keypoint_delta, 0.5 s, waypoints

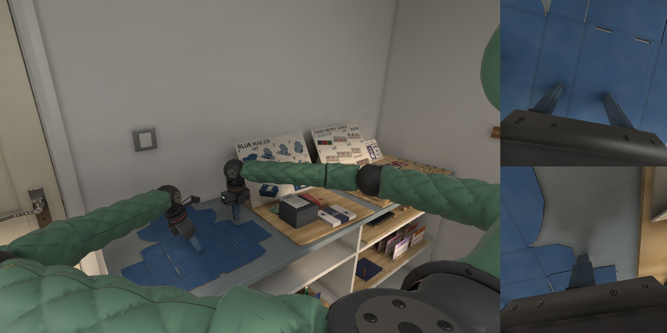R -63 581 983, 0 100 0, 82 0 58, 0. L -210 587 820, 28 94 20, 57 0 -82, 75. Base. Camera 604, 0 34 94, 100 1 0

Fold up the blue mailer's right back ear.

R498508500501500500501500501 L500512500502501496497501504 B500500500
